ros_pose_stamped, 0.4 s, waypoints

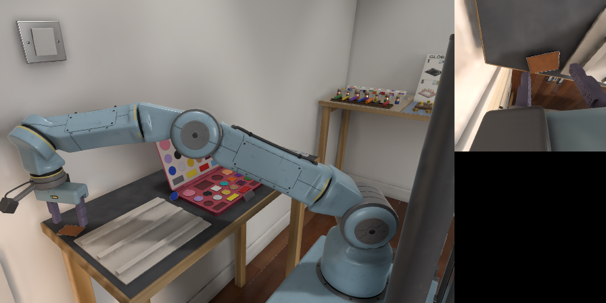R 604 421 37, -1 0 -100, -89 -46 0, 58. Camera -72 631 441, 59 -71 -38, -77 -63 -1
pose: {position: {x: 0.6037, y: 0.4209, z: 0.0370}, orientation: {x: 0.853, y: -0.522, z: -0.003, w: 0.001}}
gripper: {position: 0.0575}

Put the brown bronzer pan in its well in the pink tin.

pose: {position: {x: 0.6086, y: 0.4212, z: 0.0157}, orientation: {x: 0.853, y: -0.521, z: -0.003, w: 0.000}}
